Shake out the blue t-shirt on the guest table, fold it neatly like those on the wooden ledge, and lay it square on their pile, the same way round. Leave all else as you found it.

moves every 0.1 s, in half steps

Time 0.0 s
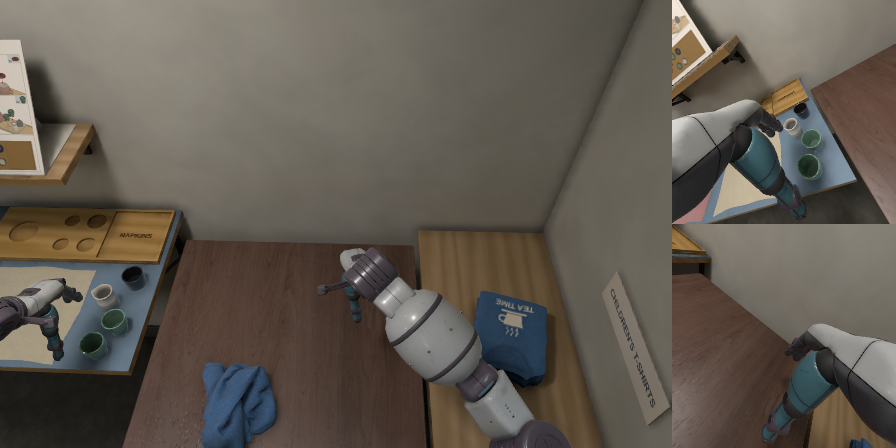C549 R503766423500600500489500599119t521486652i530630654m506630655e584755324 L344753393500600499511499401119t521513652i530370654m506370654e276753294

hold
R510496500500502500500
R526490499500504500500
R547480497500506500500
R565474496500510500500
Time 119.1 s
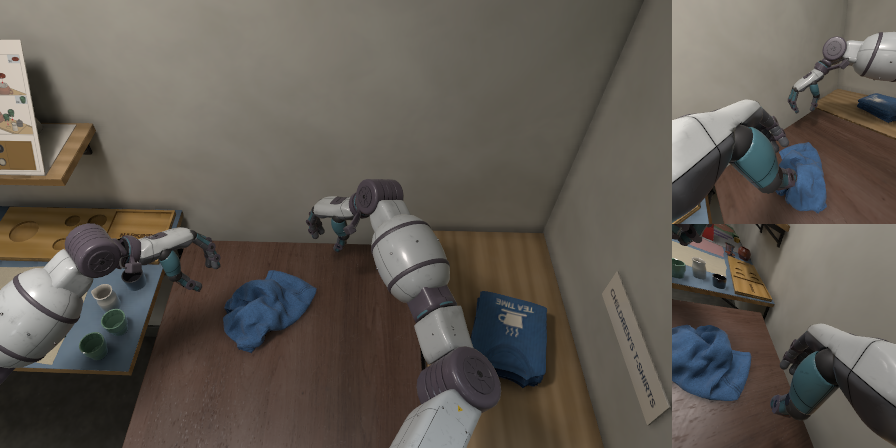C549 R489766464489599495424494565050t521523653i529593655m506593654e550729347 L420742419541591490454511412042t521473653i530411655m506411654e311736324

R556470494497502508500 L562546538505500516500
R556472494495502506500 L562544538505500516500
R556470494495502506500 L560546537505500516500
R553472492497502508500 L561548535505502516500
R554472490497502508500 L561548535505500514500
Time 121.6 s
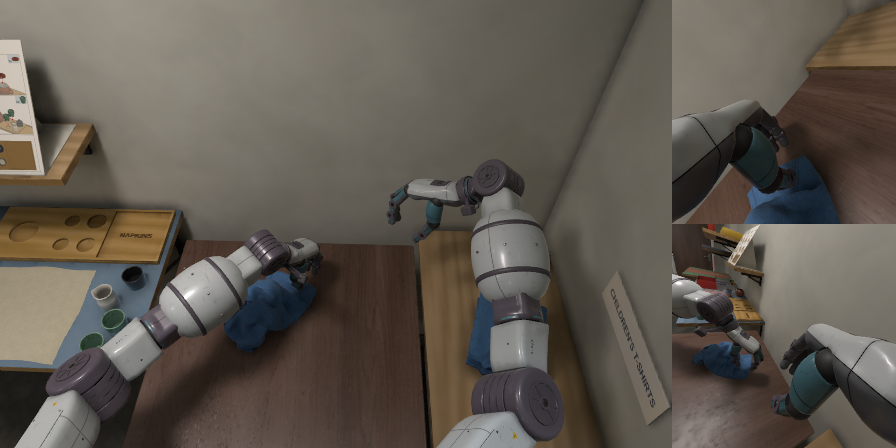C549 R536738450464592487429482568050t521523653i529593655m506593654e571719334 L471793453499600499452499412042t521473653i530411655m506411654e376737350

L439500525500488500500e470496500
L437498528500486500500e472496497
L444500526500486500500e478498496
L452500522502486501500e481498499
L457502518502486501500e484498498
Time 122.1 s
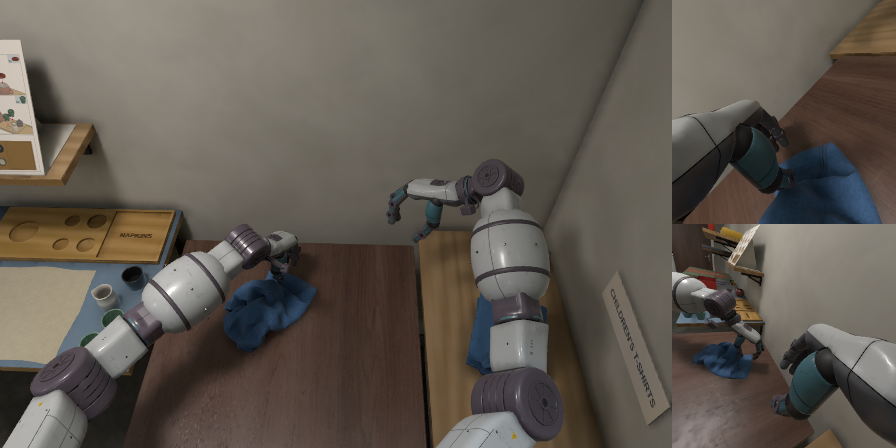C549 R536738450464593487429482568050t521523653i529593655m506593654e571719334 L456793459500600499463499407042t521473653i530411655m506411654e369736350

L467502515500488500500e488498499
L473506513500488500500
L477526511500490500500
L481544509500494500500
R502500501 L488550506500496500500
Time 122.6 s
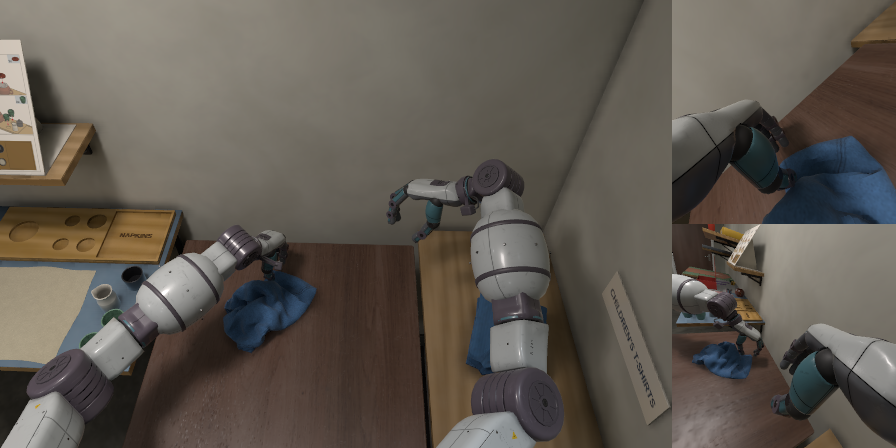C549 R536738450464593487429482568050t521523653i529593655m506593654e571719334 L449798463500600499471499404042t521473653i530411655m506411654e368738349

L493540502
L497522500502498501500
hold
L503500500
hold
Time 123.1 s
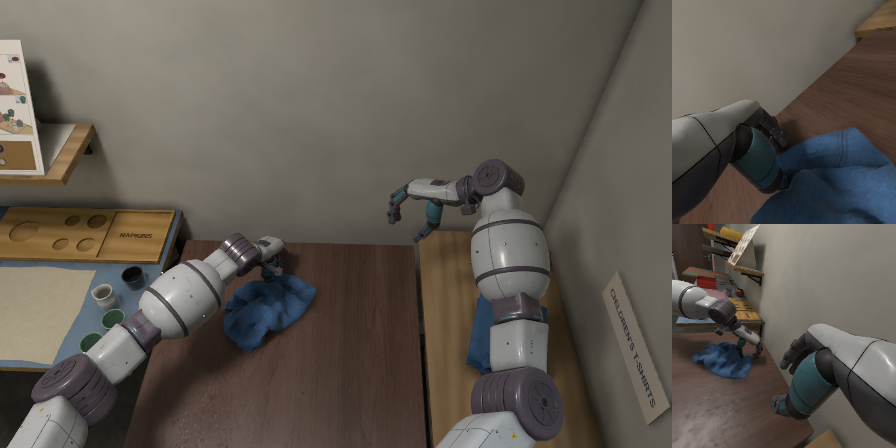C549 R536738450464593487429482568050t521523653i529593655m506593654e571719334 L448803463500600500473500404042t521473653i530411655m506411654e369740348

hold
hold
hold
L500504500
L500506500
L500508500
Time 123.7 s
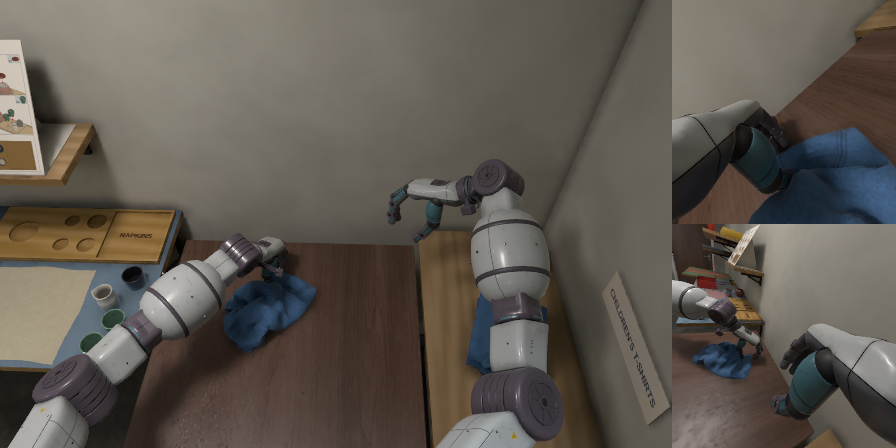C549 R536738450464593487429482568050t521523653i529593655m506593654e571719334 L448804463500600500473500404042t521474653i530411655m506411654e370740348

L500508500
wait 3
L497508500
hold
hold
L500508500
hold
Lt500497500i500503500m500503500
Lt500495500i500505500m500505500
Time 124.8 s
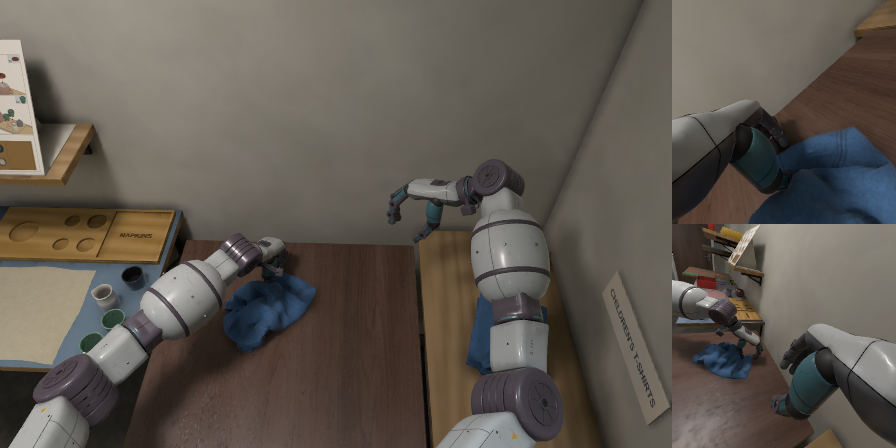C549 R536738450464593487429482568050t521523653i529593655m506593654e571719334 L449804463499600499473499404042t521473653i530411655m506411654e370740348

Lm500505500
Lt501495500i500505500m500505500
Lt501495500i500505500m500505500
Lt501495500i500505500m500505500
Lt501495500i500505500m500505500
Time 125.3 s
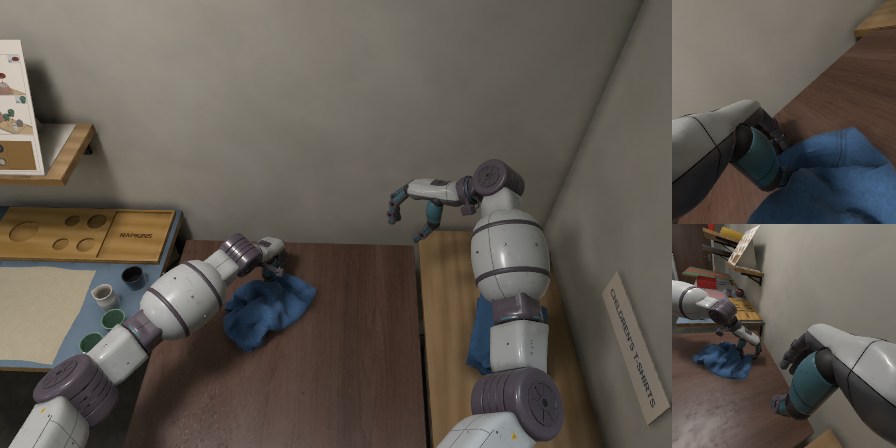C549 R536738450464593487429482568050t521523653i529593655m506593654e571719334 L449804463499600499473499404029t521469653i530419655m506419654e370740348

Lt500494500i500505500m500505500
Lt500494500i500505500m500505500
Lt500494500i500505500m500505500
Lt501493500i500505500m500505500
Lt501493500i500505500m500505500
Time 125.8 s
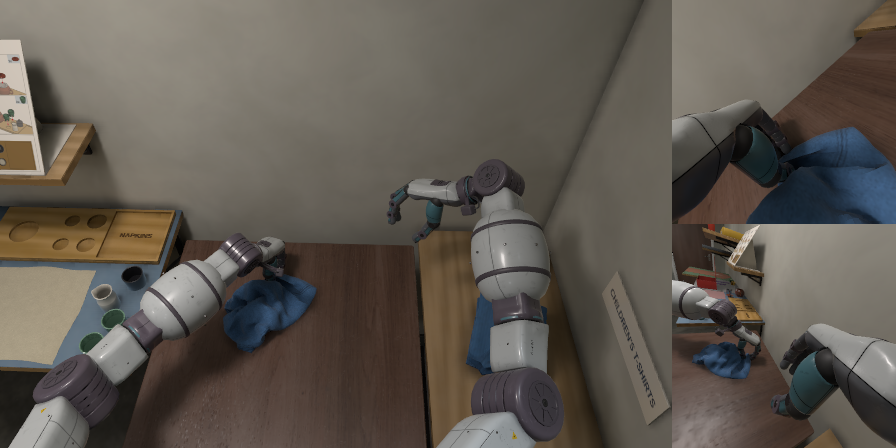C549 R536738450464593487429482568050t521523653i529593655m506593654e571719334 L449804463499600499473499404016t521463654i530427655m506427655e370740348

Lt501493500i500505500m500505500
Lt500493499i500506500m500505500
Lt500492499i500506500m500505500
L499508502i500506500m500505500
Lt501494500i500506499m500506500
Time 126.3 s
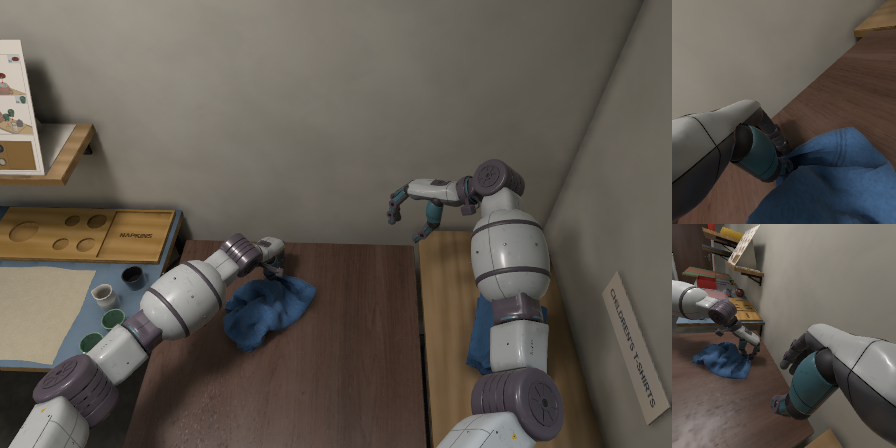C549 R536738450464593487429482568050t521523653i529593655m506593654e571719334 L449804463499600500473499404000t521455654i530434655m506434655e370740348

Lt501495499m500502499
Lt502482494i499513495m501506497
Lt504470488i498521491m501510494
Lt505465485i498525489m501512494
Li497524489
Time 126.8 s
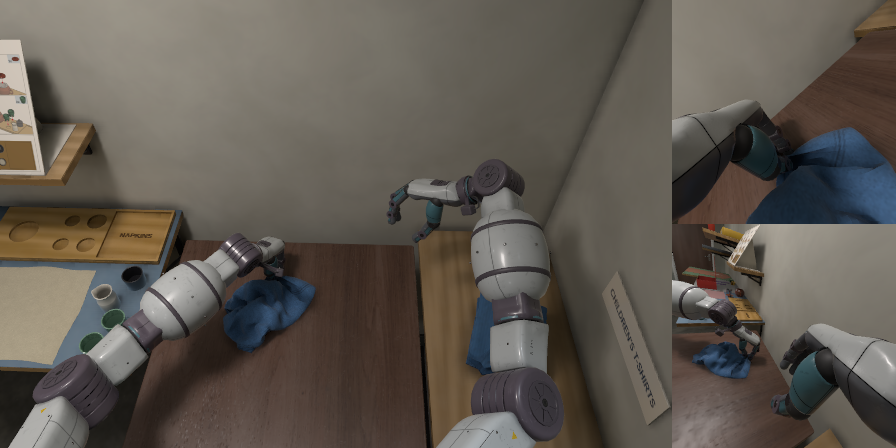C549 R536738450464593487429482568050t521523653i529593655m506593654e571719334 L449804463500600500473500404000t521453654i532437655m506438654e370740348

L497510500
hold
L497508500
hold
hold
L497510500
hold
hold
L497508500
hold
L497510500
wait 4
L497508500
hold
hold
R498500499t500504500i500496500m500497500 L497494498500502500500
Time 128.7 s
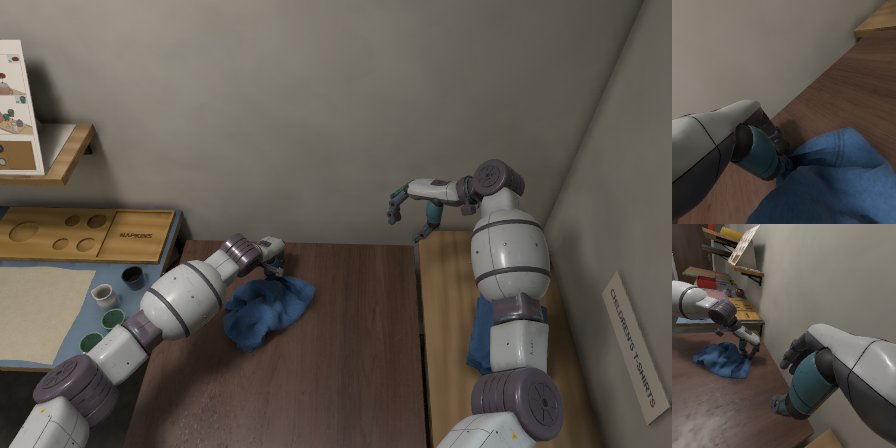C549 R536738450464593487429482568050t521523653i529593655m506593654e571719334 L449804463500600500473500404000t520453653i531437655m506438654e370741348

R498500499499500502500t500506500i500495500m500495500 L496476495503504500500
R497498498498500503500i500494500 L497450490504506498500
R494496495495500504500t500504500m500496500 L498430486504508498500
R492494494495502504500t501505499i500495499 L495422484504508498500
R492496494t500499500i500499500m500499500 L496422482504508498500e459476502
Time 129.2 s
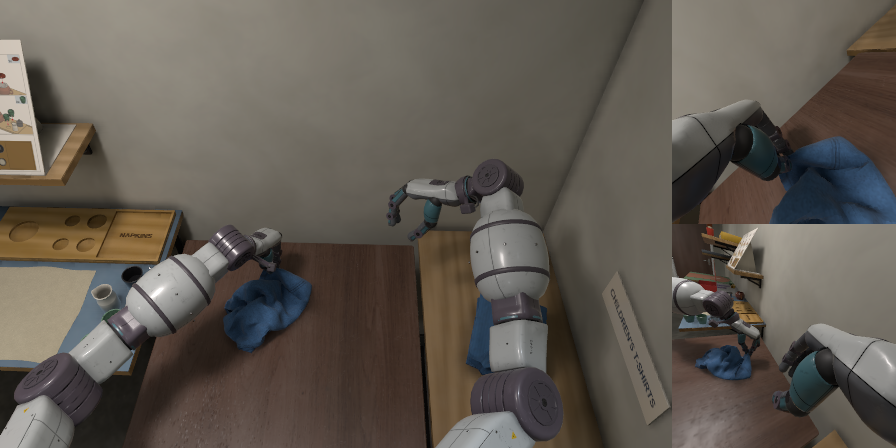C549 R534737449462591484430483569035t522531652i529585654m506587654e571719334 L448789460501600504467504406000t520453653i531437655m506438654e362738348

R492496494498502503500t500500501i500498500 L495426484504508498500e459474502
R489494494496500505500t500507499i500495499m500497499 L495424484504510498500
R488494493496500505500t500500501i500501500m500499500 L493426482504510498500
R488494493495500504500t500499500 L494424481504508498500
R489496492495502504500 L493428480505510496500
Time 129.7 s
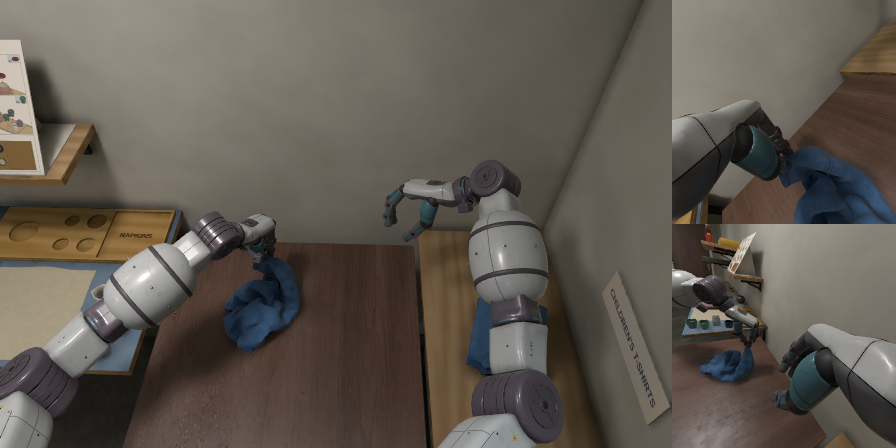C549 R531736447459589482431483570035t521531653i529586654m506586654e571720334 L447770456503600508460509409000t520453653i531437655m506438654e352733348

R488494493492504507500 L494426478506512495500e461478496
R488494493491504506500 L489428477508514493500e456480492
R485494494490504507500 L491426476508514493500e457482491
R482494494490504507500 L487430473508514493500e457486488
R480494493490504507500 L487430471509514492500e458486486
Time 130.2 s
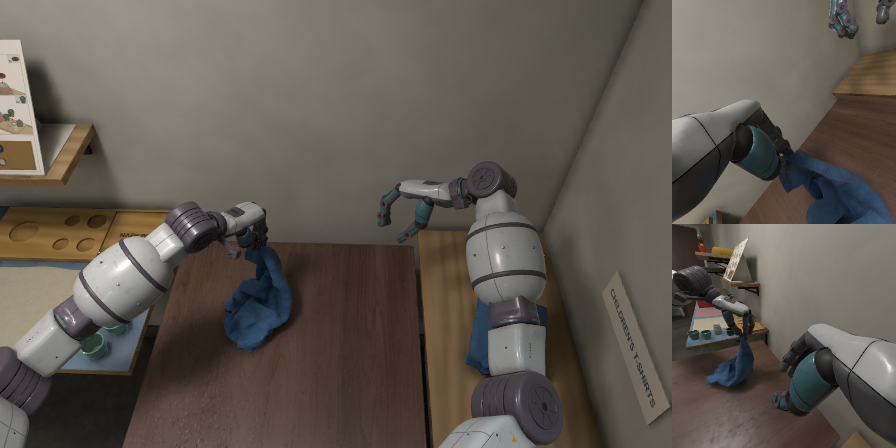C549 R527734445453585476435484574036t521530653i529586655m506586654e571721333 L444751450510598515450518415000t520453653i531437655m506438654e342728347

R480492493491504506500 L487428471509516492500
R479492492490504507500 L484428471509516494500
R479492492491504508500 L485430469508514493500
R479492492491504508500 L484430471509514492500
R479492492490504507500 L483430473509514492500
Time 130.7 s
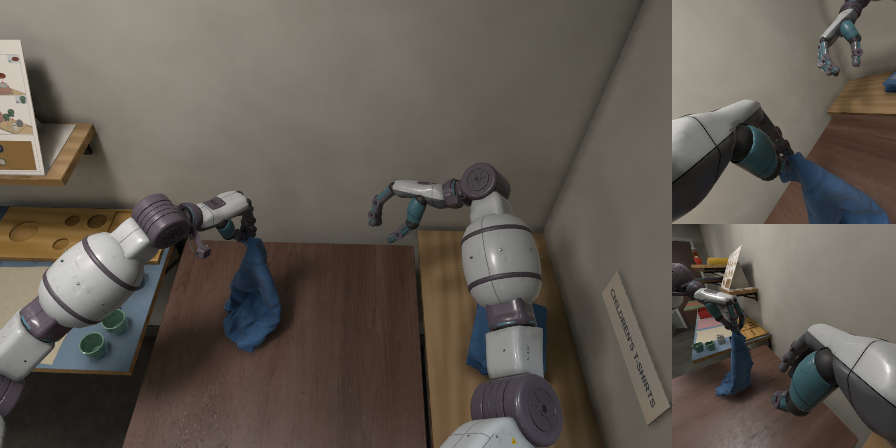C549 R521731443447580471439487578036t521530653i529586655m506586654e571722333 L441732442519596522441529424000t520453653i531437655m506438654e332725343

R476492492490504507500 L483430473508516493500e466480489
R476492492490504507500 L485428474508516493500e467476491
R476494492490504507500 L485428474509514494500
R476492492491504508500 L485428477510514493500
R476494492492504507500 L485428479509514492500
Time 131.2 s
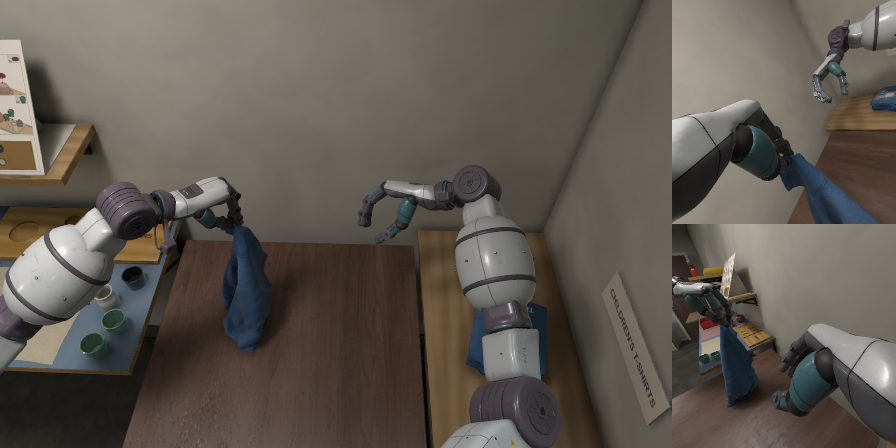C549 R515729441440573467442490581036t521530653i529586655m506586654e571724332 L437714436528592527434539436000t520453653i531438655m506438654e324720340

R476494492491504508500e505502494 L486428482508514493500
R476494492488504509500e505502494 L485428484508514493500
R476496492490506510500e504508495 L486428485507514490500
R476496492490506510500 L488430486506512489500
R476494492491504513500 L487424488504510491500
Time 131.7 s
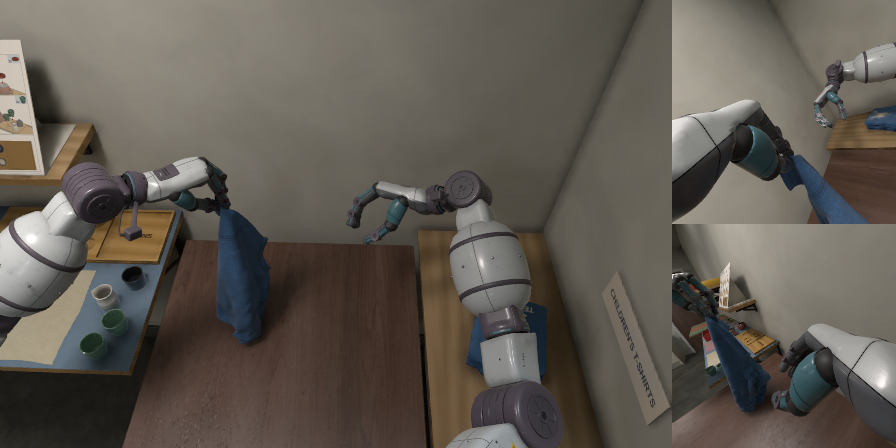C549 R508727439433565464447492584036t521530653i529586655m506586654e571726331 L434695432538588529431548446000t520453653i531438655m506439654e320716339

R477496491491504513500 L487426488504510491500
R474498491491504513500 L487426488504512491500e494480501
R474496491490506510500 L488428489504512491500e496478502
R473496493489506512500 L488426489507512490500e498478503
R474498491491504513500 L488426489507510490500
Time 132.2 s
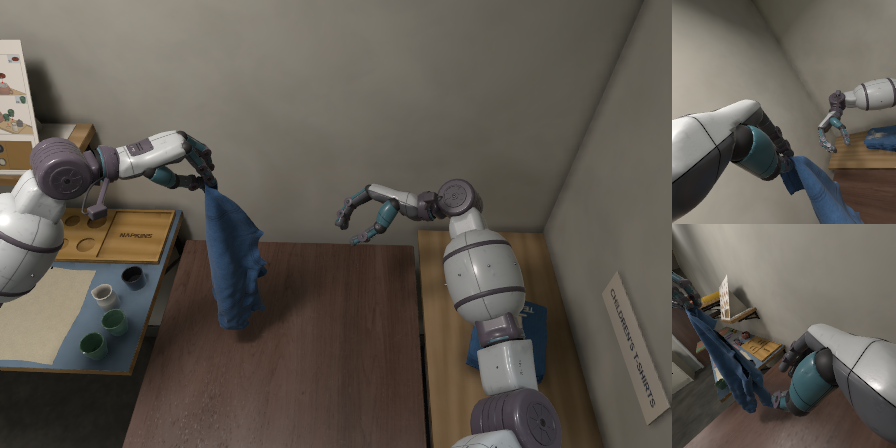C549 R501726437425554462451494587036t521530653i529586655m506586654e571729329 L431675429548583529430556456000t520453654i531438655m506439654e319710340

R473500490491504513500 L488426489506510489500
R473496493492504511500 L488426489504512491500t505465485
R472496491491504513500 L487426491504512491500
R472498491491506513500 L489424492506510489500
R470500490489506512500 L490426493506510489500i497523489
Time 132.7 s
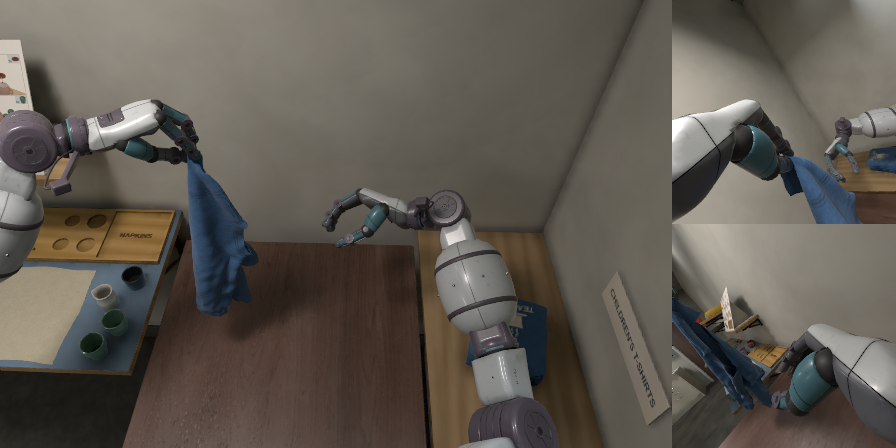C549 R493725434419543461455496589036t521530653i529586655m506586654e571734326 L429656427558577528432564465000t520453654i531438655m506439654e321706342

R470498490489504512500 L490424493506512492500
R470498490491504513500 L489424494506512492500e515470513
R472500491492504511500 L490428497504510491500e513470512
R476500492493504510500 L490440497504508491500
R482496494495502506500 L494454498505506494500
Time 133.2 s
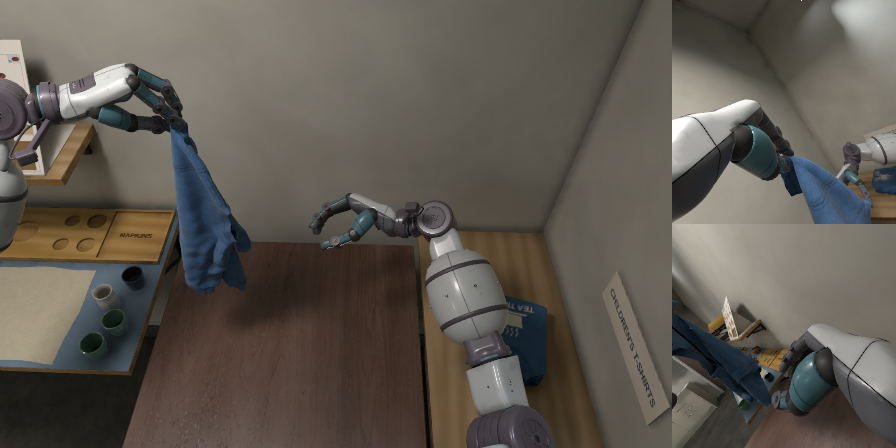C549 R486724432414532461458499591036t521530653i529586655m506586654e570738324 L426638425565571526434570474000t520453654i531438655m506439654e325699346

R491500496496502505500 L497478500
L500492500
L500500500
hold
hold
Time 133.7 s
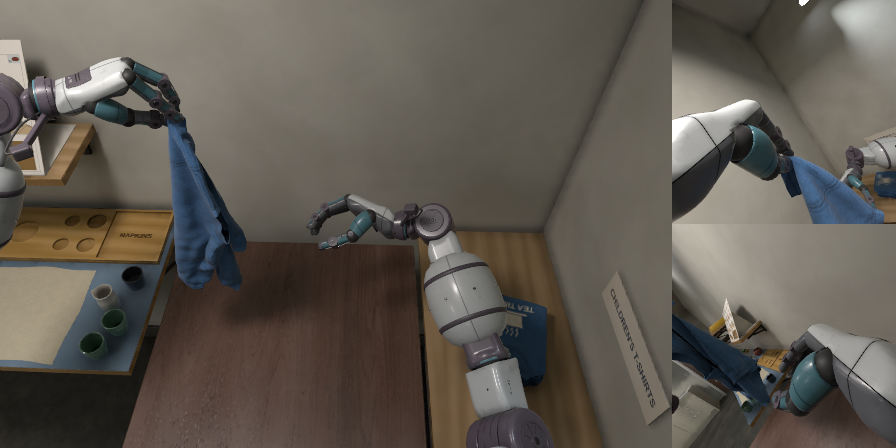C549 R485724432413530461459500591036t521530653i529586655m506586654e570739324 L426636425566571526434571475000t520453654i531438655m506439654e326698346

hold
hold
hold
hold
hold
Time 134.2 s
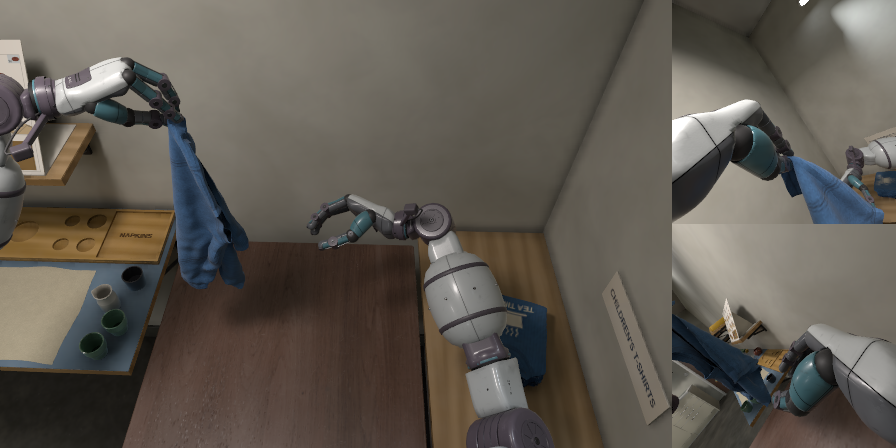C549 R485724432413531461459500591036t521530653i529586655m506586654e570739324 L426636425566571526434571475000t520453654i531438655m506439654e326698346

hold
hold
hold
hold
hold
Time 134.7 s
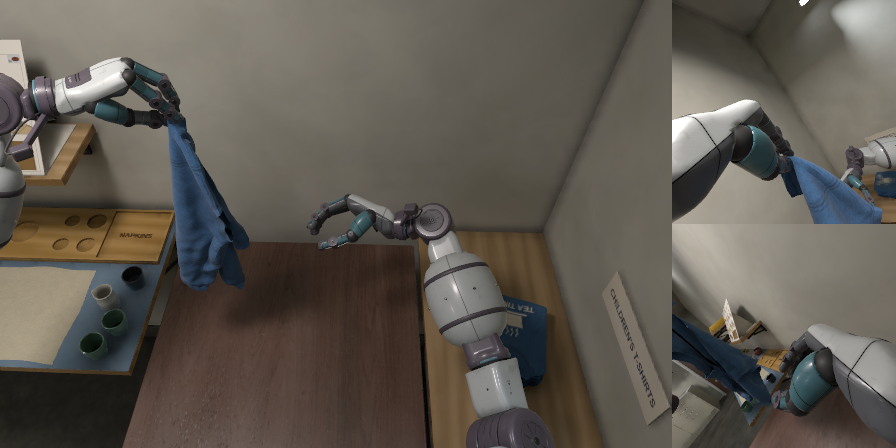C549 R485724432413531461459500591036t521530653i529586655m506586654e570739324 L426636425566571526434571475000t520453654i531438655m506439654e326698346

hold
hold
hold
hold
hold
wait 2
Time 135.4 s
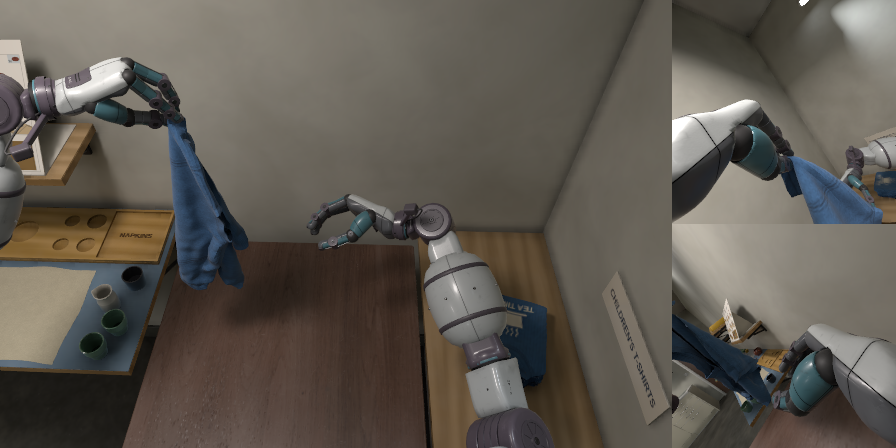C549 R485724432413531461459500591036t521530653i529586655m506586654e570739324 L426636425566571526434571475000t520453654i531438655m506439654e326698346

hold
hold
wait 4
R497496500500502500500 L499496502500496500500
R493494500499504502500 L500494503500492500500
R488492496499506504500 L499490504500486500500
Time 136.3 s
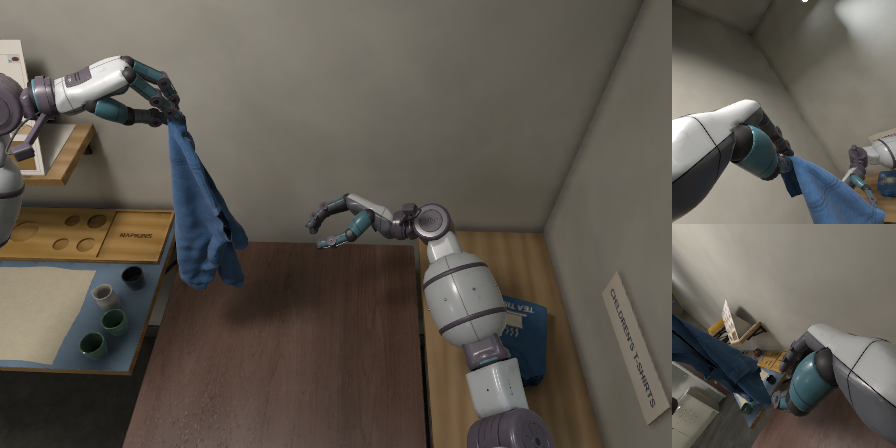C549 R484723432412530463461500592036t521530653i529586655m506586654e571739323 L426635426565571528435571472000t520453654i531438655m506439654e325698346

R485490494498508506500 L501490506500480500500
R485490494497510508500 L500488507500478500500
R485490494497510508500e513502482 L500490507500478500500
R485490494498510509500 L500488507501478498500
R484488495500510507500 L501488506501478498500
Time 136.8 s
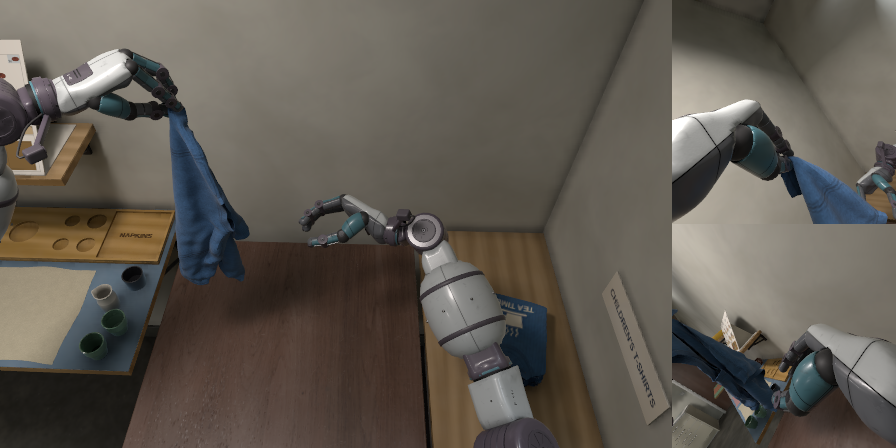C549 R480720431408523470469499595036t521530653i529586655m506586654e573741319 L426633429559571540442571460000t520453654i531438655m506439654e321694344

R484490495498510506500 L500488507500478500500
R484488495497510508500 L500490507500478500500
R485490494497510508500 L501490508500478500500
R485490494498510506500 L501488508500478500500
R484488495500510507500 L501488508500478500500e494478495
